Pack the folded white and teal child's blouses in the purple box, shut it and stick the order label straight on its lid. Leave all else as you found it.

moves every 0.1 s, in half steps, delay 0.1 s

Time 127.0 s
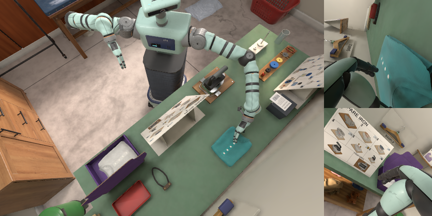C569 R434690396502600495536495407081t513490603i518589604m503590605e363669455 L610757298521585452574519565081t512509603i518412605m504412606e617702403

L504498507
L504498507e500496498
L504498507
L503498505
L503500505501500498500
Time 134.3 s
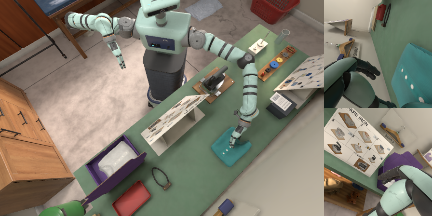C569 R434690396502600495536495407081t513490603i518589604m503590605e363670455 L598745288520585451574520565060t513495605i518423606m503422605e612698395

Lt499503500
L499494504t498498500i500501500m500503501
L499488504t498496500i500504500m500505501
L501482504t499497500m500505500
L509484510t500497500i500504500m500505500
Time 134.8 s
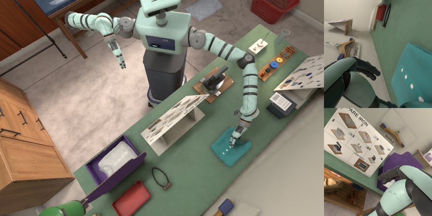C569 R434690396502600495536495407081t513490603i518589604m503590605e363669455 L598745288519585450574521564059t513496605i518424606m503424606e612698395

L517490519t500497500i500504500m500505500
L522498524i500504500m500505500
L524508523t500497500i500504500m500505500
L519520518t500497500i500504500m500505500
L511528514t500497500i500504500m500505500
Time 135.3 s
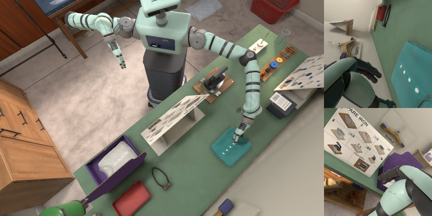C569 R434690396502600495536495407081t513490603i518589604m503590605e363669455 L603744292519585450574521564048t513492605i517430606m503432605e615696399

L506532509t500496500i500505500m500505500
L503532505t500496500i500505500m500505500e497520497
L501528504t500496500i500506500m500505500e496520493
L499524504t500495500i500506500m500505500e496518493
L499518502t500495500i500506500m500506500e495514495
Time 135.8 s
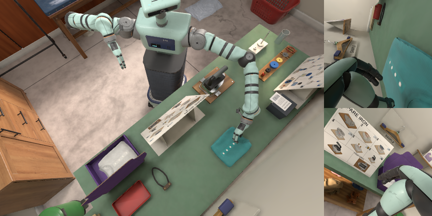C569 R434690396502600495536495407081t513490603i518589604m503590605e363670455 L605753294519585450574521564035t513487605i517438606m504440605e615701399

L499510502t500495500i500506500m500506500
L496502501t500495500i500506500m500506500
Lt500494500i500506500m500506500
Lt500494500i500507500m500506500
Lt500494500i500507500m500506500
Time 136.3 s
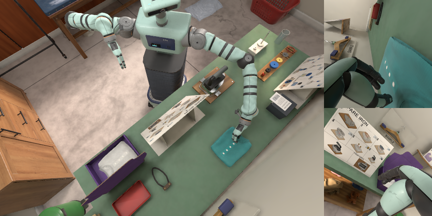C569 R434690396502600495536495407081t513490603i518589604m503590605e363669455 L604756293519585450574521564019t513480605i517447606m504449606e614703399

Lt499494500i500507500m500506500
Lt499494499i500507499m500506499
Lt500493499
Lt500494500
hold
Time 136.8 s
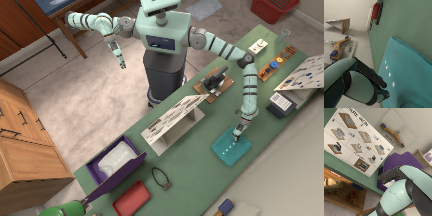C569 R434690396502600495536495407081t513490603i518589604m503590605e363669455 L604756293519585450574521564000t513470604i517457605m504458605e614703399

Lt500495500
Lm500499501
L501496504t500507502i501490503m499489503
L504498507t500528502i501474503m499469503
L506498507t500540499i500459499m500462501
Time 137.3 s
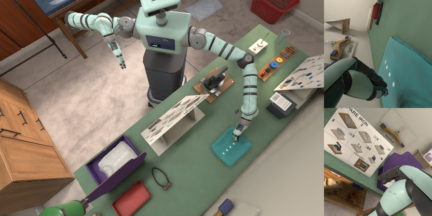C569 R434690396502600495536495407081t513490603i518589604m503590605e363669455 L604756293519585450574521564000t512467605i518455606m503455606e614703399

L506498507t500534497m501466497
L504498509i499478496
L504498509501500498500
L506496507
L506496507
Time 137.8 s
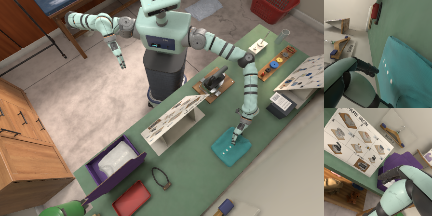C569 R434690396502600495536495407081t513490603i518589604m503590605e363669455 L606757295520585451574520565081t512508604i517414605m504413605e615703400

L506498507
L506498507
L506498509
L504498509501500498500
L504496507
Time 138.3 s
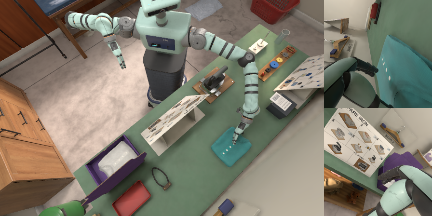C569 R434690396502600495536495407081t513490603i518589604m503590605e363669455 L608757296520585451574520565081t512509604i517412605m504412605e616703401

L506496507
L506498507
L506498507
L506498509
L504498509
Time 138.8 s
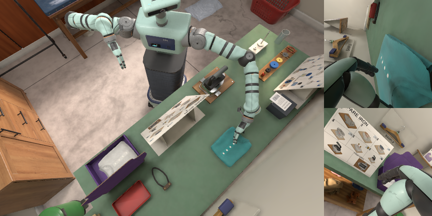C569 R434690396502600495536495407081t513490603i518589604m503590605e363669455 L610758298521585452574519565081t512509604i517412605m504412605e616702402

L504498507501500498500
L506496507
L506496507
L504498507
L504498507
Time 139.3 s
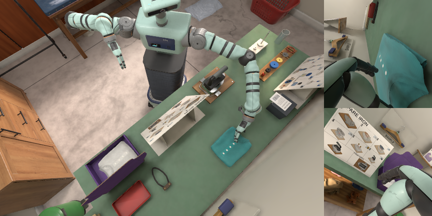C569 R434690396502600495536495407081t513490603i518589604m503590605e363669455 L611758299522585452574517565081t512509604i517412605m504412605e617702403

L506498509
L506498509501500498500
L503498505
L499504504
L499514502
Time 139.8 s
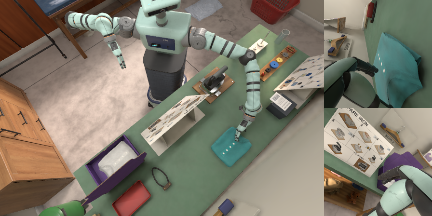C569 R434690396502600495536495407081t513490603i518589604m503590605e363669455 L613759301523585453574516565081t512509604i517412605m504412605e617701404

L498520500
L498522500
L497518503
L499514502
L499508502
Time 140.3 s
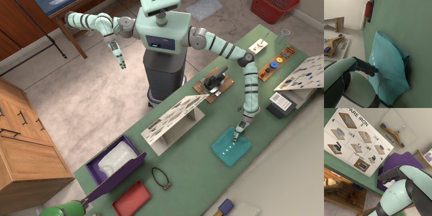C569 R434690396502600495536495407081t513490603i518589604m503590605e363669455 L612765300523585453574516565081t512509604i517412605m504412605e617706403

Li501501500
Li502501500
Li503501501
Lt501500500
Li503502501
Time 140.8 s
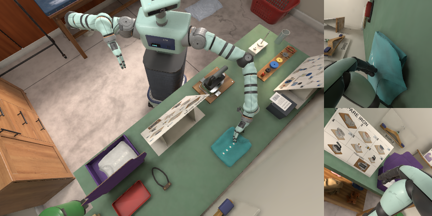C569 R434690396502600495536495407081t513490603i518589604m503590605e363669455 L612765300522585452574517565081t512509604i516411604m504412605e616707403

Lt501495501i502507502m500503500
Lt501489501i502512501m500509500
Lt501486501i502515501m500512500
Lt501498501i502509502m499500500
Lt501494502i501506503m500497501
Lt501489502i501508503m500497500
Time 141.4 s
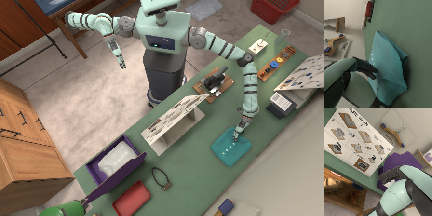C569 R434690396502600495536495407081t513490603i518589604m503590605e363669455 L612765300522585452574517565075t512505604i516414604m503421605e616707403

Lm500501500
L500506500
L498506499502500500500i502509502
hold
L500504500t501490501i502509502m500501500
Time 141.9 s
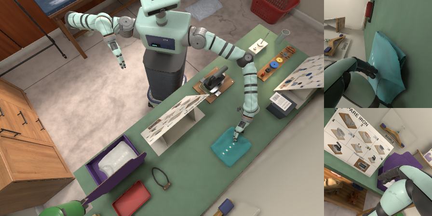C569 R434690396502600495536494407081t513490603i518589604m503590605e363669455 L612765300522585452574518565074t512503605i515414605m503418605e616707403

L498500499508502490500
L495496497516502482500
L493494498520500479500
L495492497523500476500e483458465
L495492497525500474500
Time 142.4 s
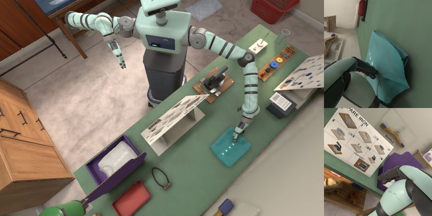C569 R434690396502600495536494407081t513490603i518589604m503590605e363669455 L612763300530586459575505565071t511502605i515416605m503419605e615702400

L495492495526500471500
L495492495529500468500t502491501i503508501m500501500
L492494494529500466500
L492496494531500466500
L492496494531500466500
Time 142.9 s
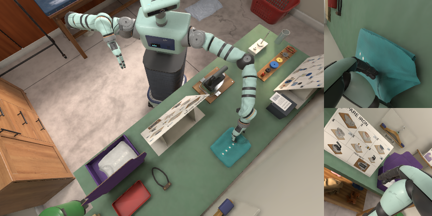C569 R434690396502600495536494407081t513490603i518589604m503590605e363670455 L610759299552583478573471563068t512500605i514419605m503420606e609696391

L492498492530500464500t501491501i503506501m500501500
L492500492532500463500
L492500492530500464500
L492502492529500466500
L494504493529500466500
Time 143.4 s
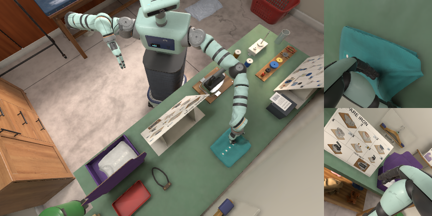C569 R434690396502600495536494407081t513490603i518589604m503590605e363670455 L607756296575566499558436550064t512499605i514423606m503421606e596698377

L497504495526500469500
L502504500516500480500
L505504503508500492500
hold
hold
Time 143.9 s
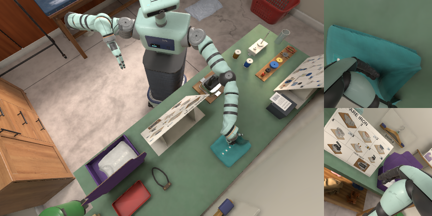C569 R434690396502600495536494407081t513490603i518589604m503590605e363670455 L605756295586550508544418538063t513499605i514425606m503422606e583701369

L505498503492500508500
L500492500480500521500
L495484495471500534500t500492500i502501500m500501500
L490480492467500541500e552476539
L488476493462500546500e556478546
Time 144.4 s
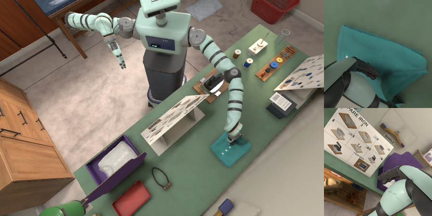C569 R434690396502600495536495407081t513490603i518589604m503590605e363670455 L605754294578563501555431548062t513498605i517426606m503422606e592698374

L488476493457500551500t500491500i500501500m500501500
L490476494454500556500i500502500m500501500
L493476496450502559500t502492500m500502500
L497476497448502560500t503504500i500496499m500499500
L499478496453500554500m500499500
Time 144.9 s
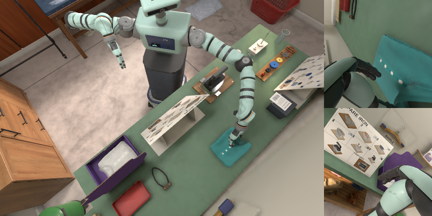C569 R434690396502600495536494407081t513490603i518589604m503590605e363669455 L600748290542586469575487565056t510494605i518427606m503423606e608694389

L499486494471500534500t504507499
L499496496489500513500t504504499
hold
hold
hold
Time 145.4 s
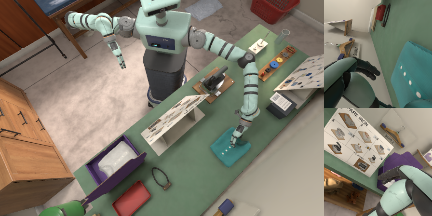C569 R434690396502600495536495407081t513490603i518589604m503590605e363669455 L599745289520585450574520564066t512501604i518423605m503423606e612697395

L500496502500500500500t503499501
hold
Lt502498501
hold
Lt501498500
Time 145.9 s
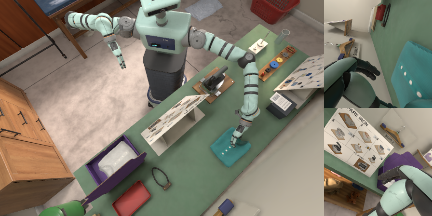C569 R434690396502600495536495407081t513490603i518589604m503590605e363669455 L599744289520585451574520564065t514501604i518423605m503423606e612697395

L499502502
L496506499
L493506496499498502500
L492504494
L493498496t499500500
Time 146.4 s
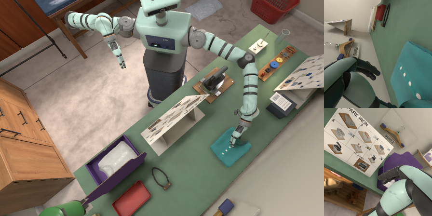C569 R434690396502600495536495407081t513490603i518589604m503590605e363669455 L598746288520585450573521565063t514499604i518423605m503423606e612698395

hold
hold
hold
hold
L501506504t500495500i500505500m500504500
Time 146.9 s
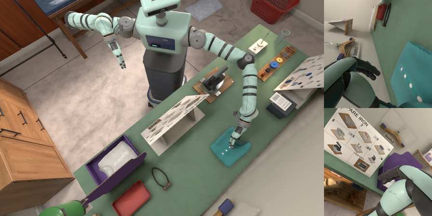C569 R434690396502600495536495407081t513490603i518589604m503590605e363669455 L597746287520584450573521565063t513499604i518423605m503423606e612698394

L503514505m500505500
L506520509t500495500i500505500m500505500
L509524512t500495500i500505500m500505500
L511524512t500495500i500505500m500505500
L511522512t500495500i500505500m500505500
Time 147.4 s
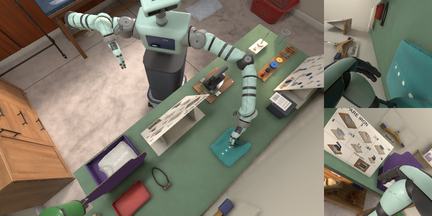C569 R434690396502600495536495407081t513490603i518589604m503590605e363669455 L599751289519584450573521565052t513493604i518429605m503428606e612701395

L509520512t500495500i500505500m500505500
L509514512i500505500m500505500
L509508510t500496500i500505500m500506500
L506502509t500496500i500505500m500506500
L504500507t500496500i500505500m500506500
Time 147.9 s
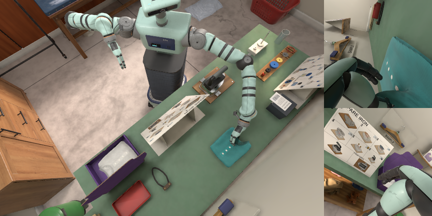C569 R434690396502600495536495407081t513490603i518589604m503590605e363669455 L602756291519584450573521565037t513487604i517437605m503436606e613704397

L504496507t500496500i500505500m500506500
L503496505t500496500i500505500m500506500
L503496505t500496500i500505500m500506500
Lt499495500i500505500m500506500
Lt499495500i500505500m500506500
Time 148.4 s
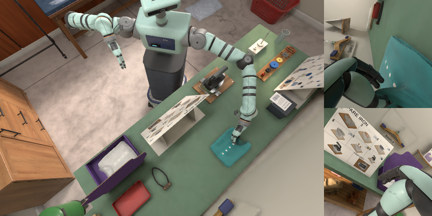C569 R434690396502600495536495407081t513490603i518589604m503590605e363669455 L603757292519584450573521565023t513481605i517444605m503446606e614704398

Lt500495500i500505500m500506500
Lt500500499i500505500m500501499
Li500505500
Li500506500
Lt500499500i500506500
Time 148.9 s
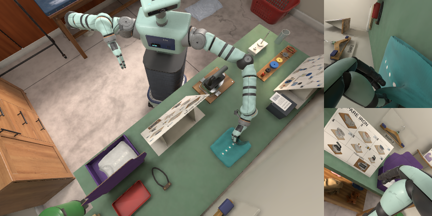C569 R434690396502600495536495407081t513490603i518589604m503590605e363669455 L603757292520584450573521565016t513479604i517452606m503450606e614704398

Lt501493499i500504498m500502499
Lt502480495i499511494m500506498
Lt503469489i499517490m501509496
L499492504t504469487i499519490m501509496
L499476504t504469486i499521489m501510495
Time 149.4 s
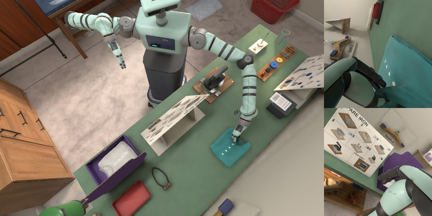C569 R434690396502600495536495407081t513490603i518589604m503590605e363669455 L603757292520584450573521565012t513477604i517454605m503452604e614704398

L501458504502500500500
L503442503t503470487
L500432502
L499428502501502498500
L498422500e498460499
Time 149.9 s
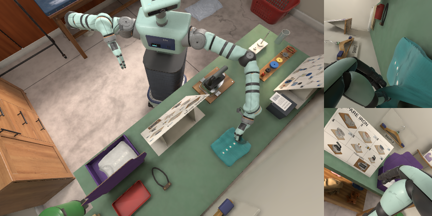C569 R434690396502600495536495407081t513490603i518589604m503590605e363669455 L604746293520585451573520565011t513476604i518454605m504452604e615697399

L496418499e497460495
L493414498
L490408494501500498500
L486402493
L482402494
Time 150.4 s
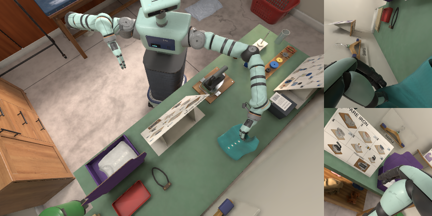C569 R434690396502600495536495407081t513490603i518589604m503590605e363670455 L603724291521585452574518565011t513476604i518454605m505452604e614687399

L481400496500502500500
L475402506
L467404516499504502500
L459404526499506504500
L455406533499506506500
